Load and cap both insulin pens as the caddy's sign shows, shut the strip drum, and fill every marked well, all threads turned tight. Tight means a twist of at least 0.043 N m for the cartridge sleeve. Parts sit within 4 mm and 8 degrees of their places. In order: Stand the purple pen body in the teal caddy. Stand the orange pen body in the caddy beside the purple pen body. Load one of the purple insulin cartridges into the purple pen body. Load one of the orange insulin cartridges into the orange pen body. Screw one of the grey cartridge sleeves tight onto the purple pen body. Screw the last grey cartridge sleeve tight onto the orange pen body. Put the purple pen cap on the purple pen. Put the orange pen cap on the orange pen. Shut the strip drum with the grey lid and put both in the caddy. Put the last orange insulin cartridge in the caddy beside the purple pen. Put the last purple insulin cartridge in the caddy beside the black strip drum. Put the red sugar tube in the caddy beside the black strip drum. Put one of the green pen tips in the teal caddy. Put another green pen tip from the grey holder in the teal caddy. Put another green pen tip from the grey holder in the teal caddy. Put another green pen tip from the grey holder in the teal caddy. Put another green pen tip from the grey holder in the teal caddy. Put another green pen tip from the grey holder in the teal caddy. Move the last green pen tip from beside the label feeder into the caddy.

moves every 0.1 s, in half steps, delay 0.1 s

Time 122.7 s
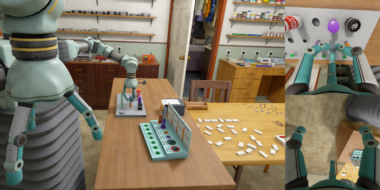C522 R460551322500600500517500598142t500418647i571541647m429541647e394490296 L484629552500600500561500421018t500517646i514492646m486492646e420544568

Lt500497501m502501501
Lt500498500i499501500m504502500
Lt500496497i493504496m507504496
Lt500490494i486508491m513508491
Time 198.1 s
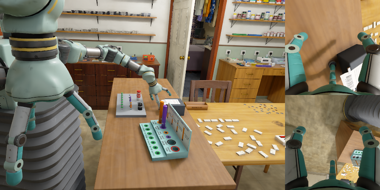C522 R460551322500600500517500598142t500418647i571541647m429541647e394490296 L537636569543587524582451528139t500578646i567462646m432463646e447554555

hold
Lm500498500
L500496500m500499500
hold
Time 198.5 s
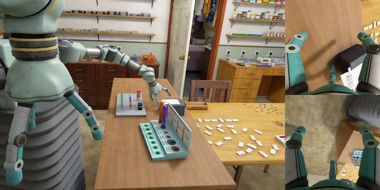C522 R460551322500600500517500598142t500418647i571541647m429541647e394490296 L537636569543587524583451528139t500578646i567462646m432461646e447554556

hold
L493496502
L489496504
L481496508
L476498511
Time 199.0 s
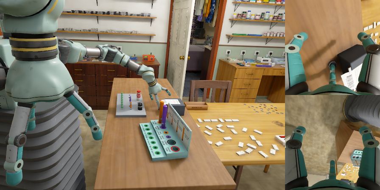C522 R460551322500600500517500598142t500418647i571541647m429541647e394490296 L536636570543587525583451528139t500578646i567462646m433461646e446554556

L470498515
L468498518
L466496517
L468496515
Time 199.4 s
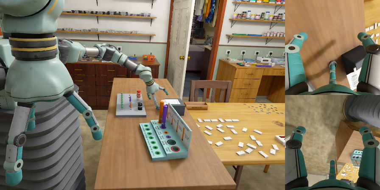C522 R460551322500600500517500598142t500418647i571541647m429541647e394490296 L531636573543587525583451528139t500578646i567462646m432462646e442553559

L472496516
L477498513
L483498509
L488496503
